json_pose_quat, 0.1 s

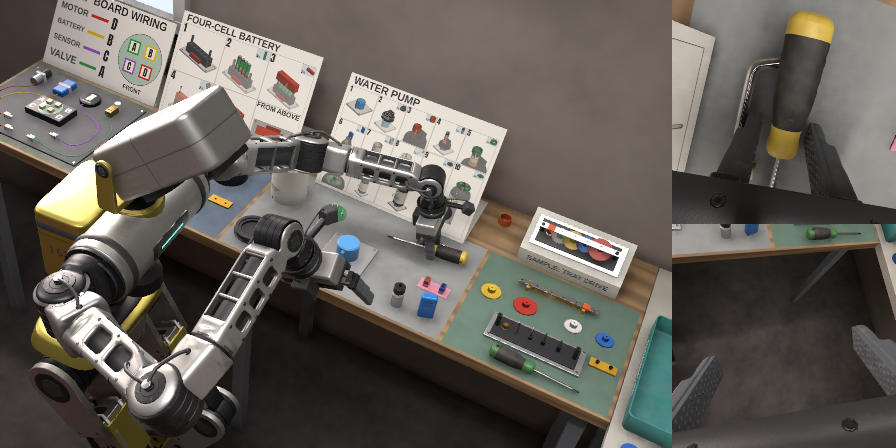R 435 -1 350, 38 44 -82, 92 -12 37, 110. L 505 548 15, 20 5 -98, 0 -100 -5, 36. Base. Camera 698 -946 1381, -21 71 -67, 92 37 11
{"right": {"position": [0.435, -0.001, 0.350], "rotation": [0.025, -0.683, -0.665, -0.303], "gripper": 0.110}, "left": {"position": [0.505, 0.548, 0.015], "rotation": [0.025, -0.995, 0.004, -0.100], "gripper": 0.036}, "base": [0.000, 0.000, 0.000]}

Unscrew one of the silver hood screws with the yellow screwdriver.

{"left": {"gripper": 0.000}}
